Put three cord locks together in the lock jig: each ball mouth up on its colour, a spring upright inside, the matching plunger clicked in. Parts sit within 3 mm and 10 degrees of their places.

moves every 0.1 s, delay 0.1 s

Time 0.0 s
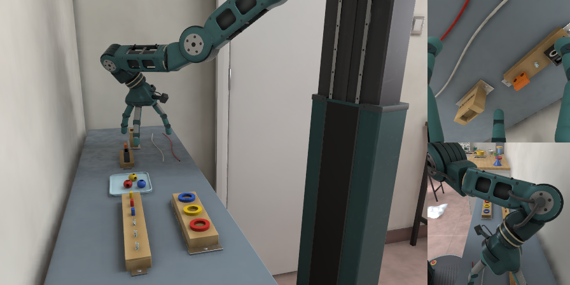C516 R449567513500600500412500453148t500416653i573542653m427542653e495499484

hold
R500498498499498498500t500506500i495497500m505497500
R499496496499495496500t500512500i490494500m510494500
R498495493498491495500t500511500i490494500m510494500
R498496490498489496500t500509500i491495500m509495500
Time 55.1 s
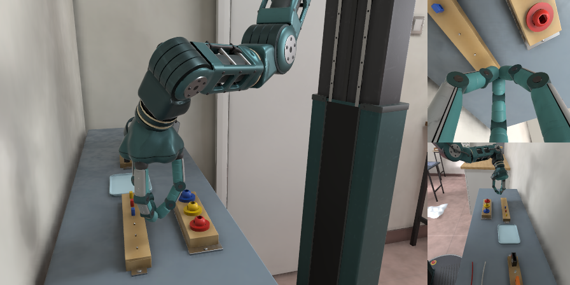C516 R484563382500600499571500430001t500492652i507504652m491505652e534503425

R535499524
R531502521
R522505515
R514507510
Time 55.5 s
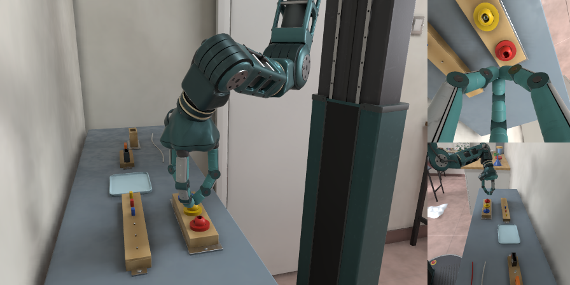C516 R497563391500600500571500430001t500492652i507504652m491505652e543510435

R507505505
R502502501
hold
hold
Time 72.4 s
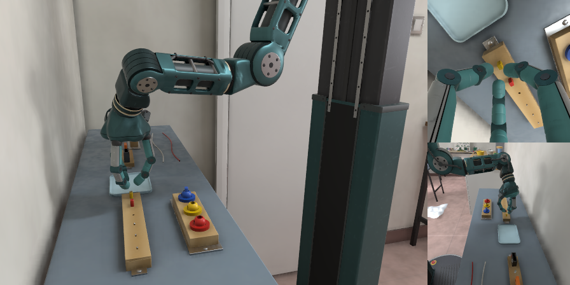C516 R459568423500600500571500430017t500483653i514508653m486508653e529509444

hold
R500505500
R500509499
R501511499
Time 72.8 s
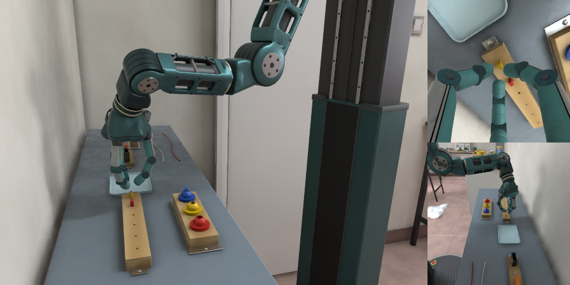C516 R460570423500600500571500430017t500483653i514508653m486508653e529509444

R501511500
R500510500
R500508500
R500505500
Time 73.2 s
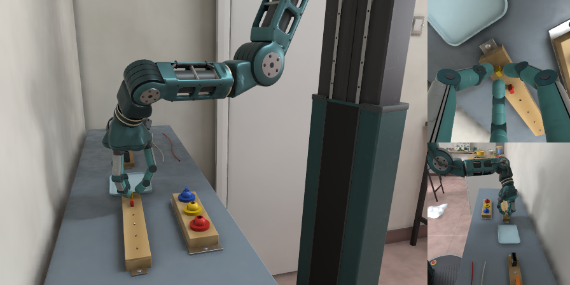C516 R460574423500600501571501430017t500483653i514508653m486508653e529509444

hold
hold
hold
Rt500506500i495497500m505497500
hold
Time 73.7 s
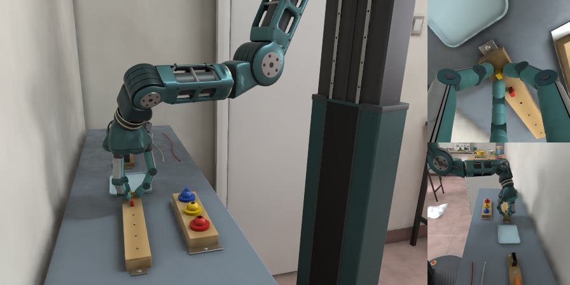C516 R460575423500600500571501430015t500484653i513508653m486508653e529509444

Rt500506500i495497500m505497500
Rt500506500i495497500m505497500
Rt500502499i497499499m503498499
Rt500505497i493496496m507496496
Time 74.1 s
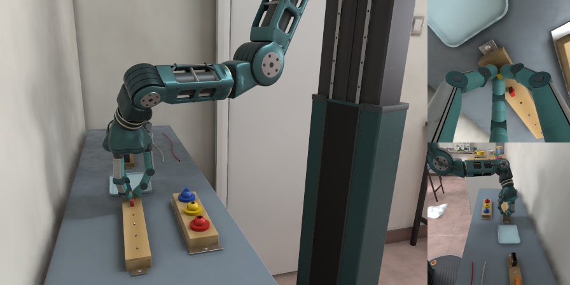C516 R460575423500600500571501430006t500489654i510506654m490506654e529509444

Rt500507495i490494493m510495493
Rm509495494
R500498500t500506497i491495495
R500493500i491495495
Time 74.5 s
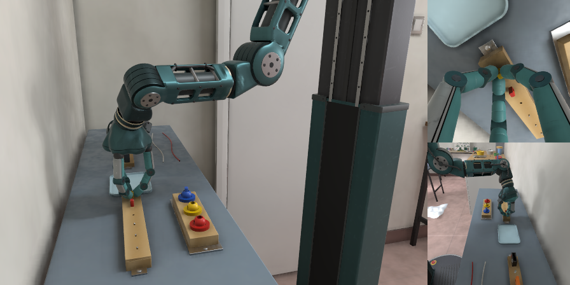C516 R460574423500600500571501430004t500490652i510506653m491505652e529509444

R502486499500500499500m507496496
R507479497500500497500
R515477492501500496500
R524481488501499496500
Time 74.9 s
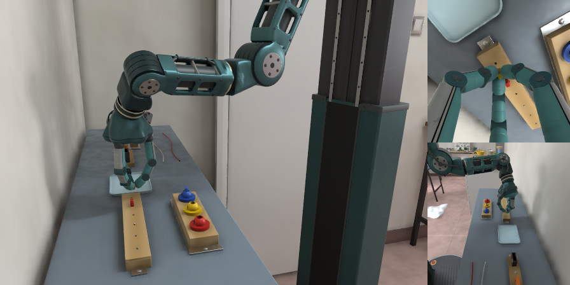C516 R462568422502600500571499430004t500490652i510506653m491505652e529509444

R531487485501499496500
R534491483501500496500
R535494483501500496500
R535497483501500495500
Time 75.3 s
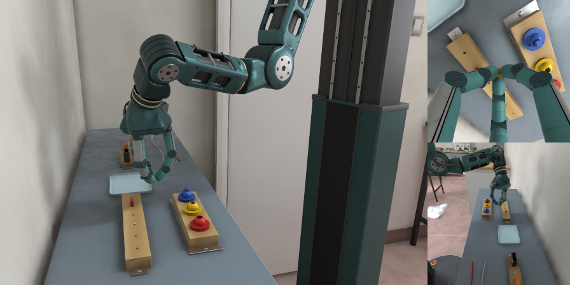C516 R477562414508600502572496430004t500490652i510506653m492505652e536511443

R534500483501499495500
R533502483501499496500i490494494m507497496
R528503486501500496500m507497496
R520504490501500496500m507498497
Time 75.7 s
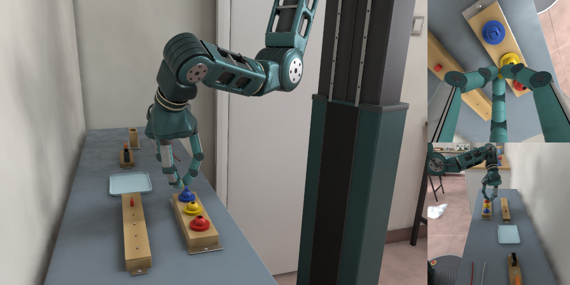C516 R489563408513599504572494431004t500490652i510506653m492505652e539511442

R511504495501500496500m507498497
R504502498m507498497
Rm508498496
Rm508498496
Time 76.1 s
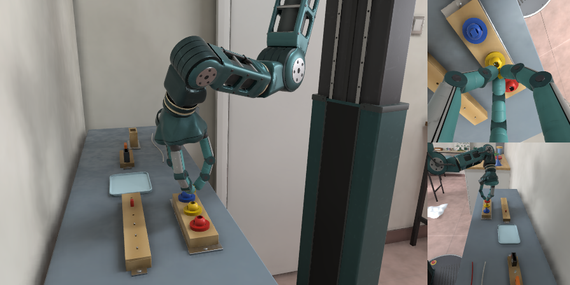C516 R494564406517598505572491431005t500490652i510506653m491505652e540511441

Rm508498496
R500504500m508498497
R499511499m508498497
R499513499t501505498m508498497
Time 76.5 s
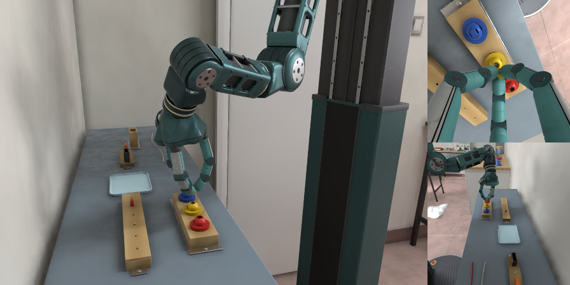C516 R494565406517598505572491431005t500490652i510506653m491505652e540511441

R499511500m508498496
R500508500m508498496
R501505500m508498496
R500503500m508498496
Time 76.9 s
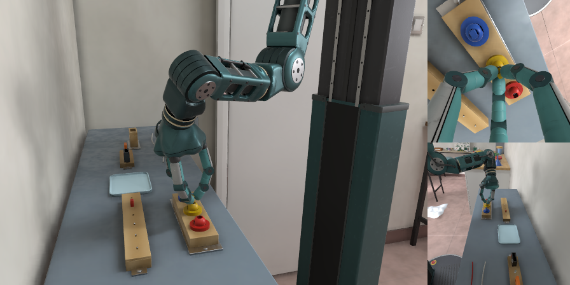C516 R493569406517598505572491431005t500490652i510506653m491505652e540511440

R499502500t501505497m508498496
R499502500499500502500t501505497m508499496
R500502500498500506500t501505497m507499496
R502501501497500508500t501505498m508499497
